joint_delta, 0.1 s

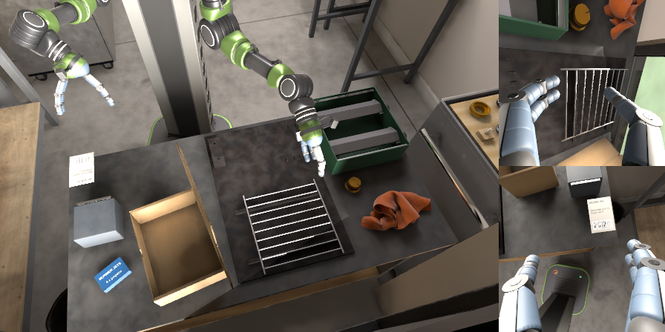R joints 5 -26 137 48 -97 71, 373 -142 219, 48 13 -87, 26 -97 0, 126, tips 0 -75 146, 12 74 147, -12 74 147. L joints 44 0 98 31 -38 137, 498 562 140, 36 27 -90, 87 25 42, 66, tips 0 42 145, 12 -41 146, -12 -41 146. Torso joints 734. Base. Camera 1009 386 982, -50 -2 -86, -5 100 0

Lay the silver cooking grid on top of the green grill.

L418541425450573580499t500500500i500500500m500500500 B500500500
